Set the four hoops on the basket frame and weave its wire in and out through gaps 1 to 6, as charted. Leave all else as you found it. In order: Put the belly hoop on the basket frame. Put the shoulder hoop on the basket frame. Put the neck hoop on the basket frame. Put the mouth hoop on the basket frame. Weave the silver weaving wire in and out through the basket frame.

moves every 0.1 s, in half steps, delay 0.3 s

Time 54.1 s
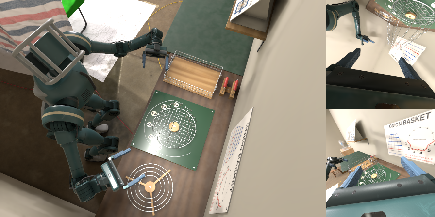C565 R483742303585506552553500415110e411806290 L499765432500507400598518502110e442809496

hold
R500496500 L500496500
R500488500e500488500 L500488500e500488500
R500476500e499476503 L500476500e500476500
R500466500e499466503 L500466500e498464501
R500458500e500458500 L500458500e500458500
R500448500e502450495 L500448500e504454500
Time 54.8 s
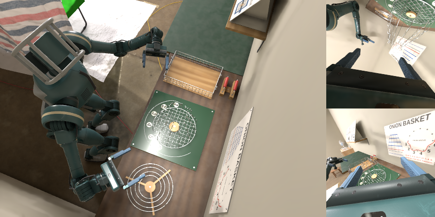C565 R483739303585506553553500415110e411803290 L499761432500507400598518502110e442806496

R500450500e502452495 L500450500e504456500
R500456500e501456497 L500456500e503458501
R500462500e498462501 L500462500e498462501
R500462500e499462503 L500462500e498462501
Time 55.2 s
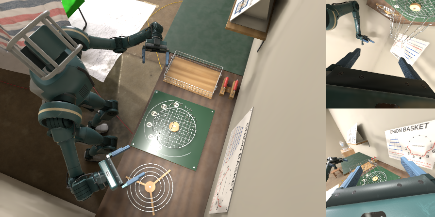C565 R483729304585507552553500415110e411795289 L499752432500507400598518502110e442798496

R500460500e501462502 L500462500e500460500
R500458500e500460500 L500460500e500460500
R500460500e500460500 L500458500e500460500
R500460500e500460500 L500458500e500460500
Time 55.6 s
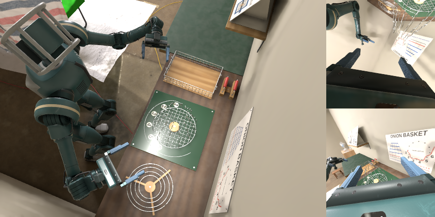C565 R483720303585507553553500415110e411786289 L499743432500507400598518502110e442789496

R500462500e500462500 L500462500e500462500
R500462500e498462501 L500464500e500462500
R500462500e498462501 L500464500e497462499
R500460500e501460502 L500460500e500460500
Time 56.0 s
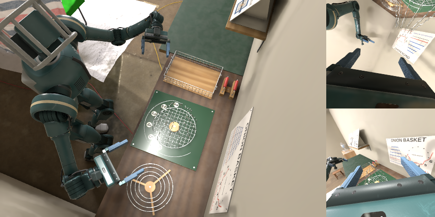C565 R483711304585507553553500415110e412777289 L499734432500507400598518502110e442780496

R500460500e500460500 L500458500e500460500
R500466500e499464503 L500464500e497462499
R500476500e498474508 L500476500e493470499
R500488500 L500488500
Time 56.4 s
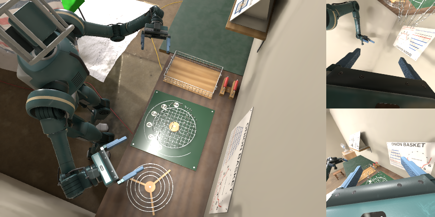C565 R483701304585507553553500415110e411766289 L499724432500507400598518502110e442769496

L500498500
hold
hold
hold
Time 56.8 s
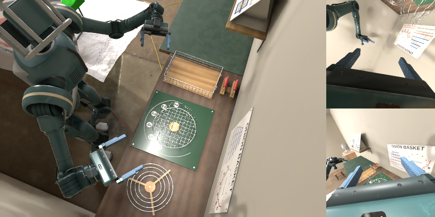C565 R483698304585506552553500415110e411763290 L499721432500507400598518502110e442765496

R498496501
R492484507499494498500 L497506502498502501500
R485468515496484497497 L493516504496504505500
R476450527495474496500 L486528508493506508500
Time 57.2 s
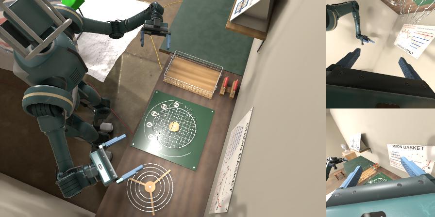C565 R483698304585507553553500415110e411763290 L499721432500507400598518502110e442765496

R467434535494468494495 L480538509491506512495
R458424535496466493500 L477544513489508513500
R452418533496466493497 L474546515484510513496
R446414530499464489500 L472544516483508514500
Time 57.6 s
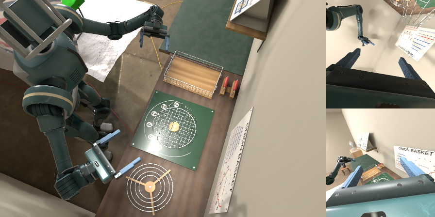C565 R479690308576506564565496424105e413757287 L497726433497503400597522498110e439768496

R443410525503464489496 L473540517483506514500
R451408518512468489500 L475532516482506512500
R464408513520474487497 L475528516482504512496
R491422505528482489500 L476522518482502512500
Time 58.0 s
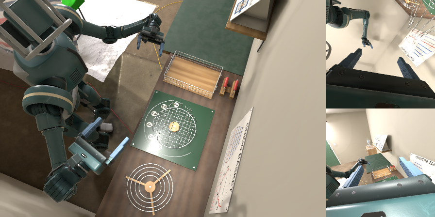C565 R466669316553503584584489447098e414737278 L490737437491489401594533488102e429777495

R516434500535490492497 L477518520481502511500
R539450497538496495500e525508509 L481512520481500511500
R554462495539500497500 L484508520479498512496
R566474495539502497500 L484504520480496509500
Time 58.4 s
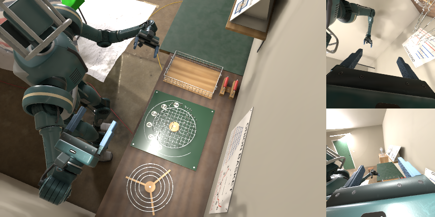C565 R462652317540486590590490458092e414730277 L486741441490476403590538481098e422782494

R571482495537504497496 L485502522480496509500
R574490493538508499500 L489498525481494511500
R574494493538510502500 L491496525482494512497
R574500493538510502500 L490496524482494512500
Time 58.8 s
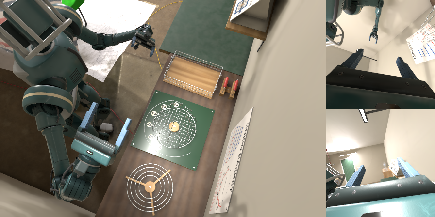C565 R476644317539456581591501457088e421734280 L481743446495459409587542476094e412787491

R574504493537510500496 L491494525481492511500
R571508495537512500500 L494492526481492511500
R566510495537512500500 L495492528482492512496e471510482
R561514494535512501500 L495490528483492514500e471510482
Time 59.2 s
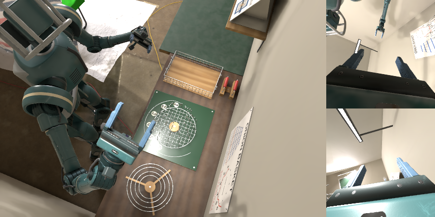C565 R492643316544436563587515454084e429742286 L479742452504446416585547475091e404790488

R557518491535514501497 L495490528483492514500
R554522490534516504500 L496490530483492514500
R550524491534516504500 L499490530484494513497
R543524487535516501500 L498490529485494515500
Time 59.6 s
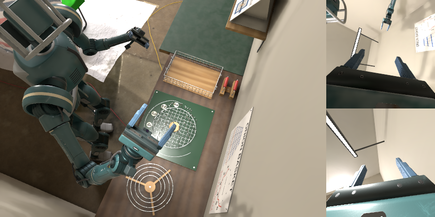C565 R506645314549422539583529452081e436750294 L478740458515436424581552473087e398792485

R542528486534516504496 L499492528485492518500
R537532484532516505500 L501492527485492518500
R531534483532518505500 L500490525486494517496
R530538481533518507500 L502492524486496517500
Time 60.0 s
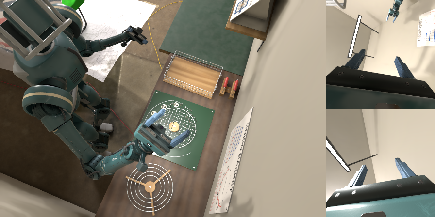C565 R517650312555417511576544452077e441756302 L478738464527431433576558471084e391793483

R528538480533516509496 L503494521486496517500
R526544476533516509500 L505492518487496518500
R523548476532518512500 L506494515488496520496
R525550475529518516500 L510496513488496520500
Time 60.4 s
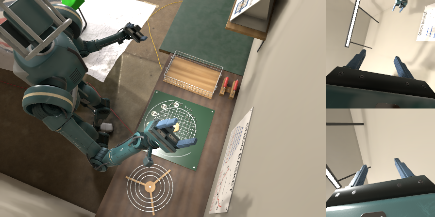C565 R523657308558420486569557455073e444760309 L478736469538429441570564468080e387793483

R524552473529516516496 L509498509488498520500
R523558471529514518500 L509498504491498521500
R524560473527512524500 L513502502491498521496
R524562473526510527500 L515502498491500521500
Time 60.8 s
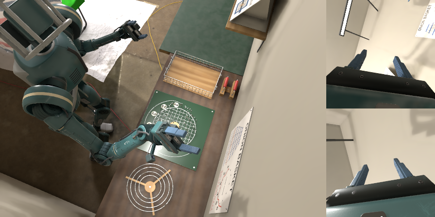C565 R528668302562432461557574463069e446764316 L480735472550430449561571463076e382793483

R526566472524510528496 L515504494494500522500
R525568475521506530500 L515508490494500522500
R523568476520502532500 L516510484494500522496
R523568476518498533500 L518512479494500522500
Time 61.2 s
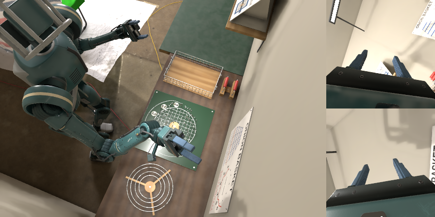C565 R535683296569458442536590477065e448765321 L483735472563437454547578458072e377791486

R523566483517494531495 L519516476497498523500
R521566488516492532500 L518518471497498523500
R517564493512488534500 L519522469497498523495
R513562499511484533500 L519526464499496523500
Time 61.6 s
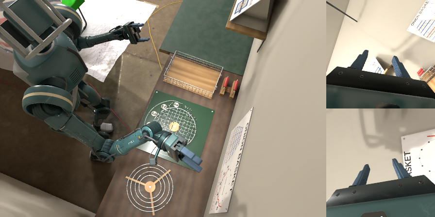C565 R540698291577484439513599491060e448764320 L487738467573447456533583455068e375789491

R513562507510480531496 L517530461501496522497
R509558516509476529500 L517534461501494522500
R505556522508474527500 L515536462503492521497
R499554528507474526500 L514536463502490520500
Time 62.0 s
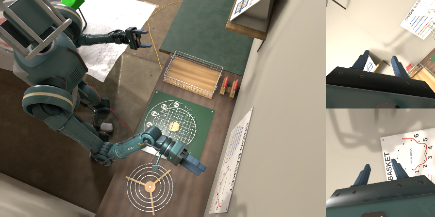C565 R544711291584506446492600499056e447763317 L491743460581458459521586454060e375787495

R496552534505472525496 L513536465503488519497
R492552543504470523500 L513536470505488518500
R490548547504468520500 L513534474507488517500
R485548552504468520500 L511534475508486518500
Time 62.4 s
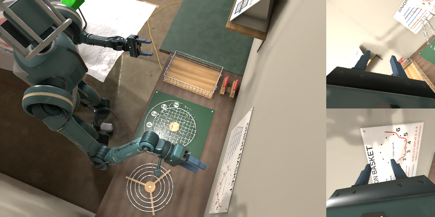C565 R545725297590529467469595499052e443763311 L495752451590474466509590457054e380785502

R479546557503468519497 L510532476508486518495
R475548562503466519500 L510530476508488518500
R471546564503464517500 L510528476508490518500
R467544564504464516500 L507526476510492517500
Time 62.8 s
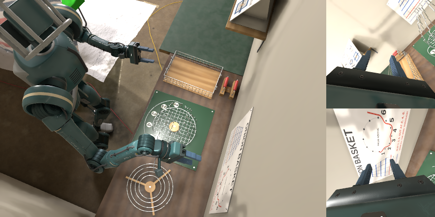C565 R542734307590541487458590493049e440764309 L497759447595486473502592462050e385784504

R462542567504464516497 L506526474511492519497
R456540570503464514500 L504524470512494521500
R454540569502464512500e479516503 L503522469513498520500
R448540568503464514500e480518504 L499520466512500518500
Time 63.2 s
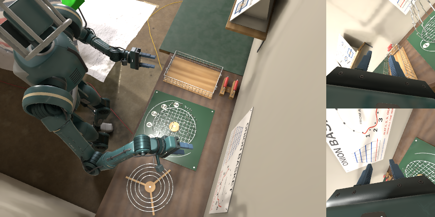C565 R535744321585552512451585482046e435767307 L499765441598501480492595468046e392785503

R444536568503464514497e479516503 L497518465512502518496
R441534567504464511500 L495516466514504517500
R437532567504462511500 L493514467514504517500
R433530565504462511500 L490514466514506517500
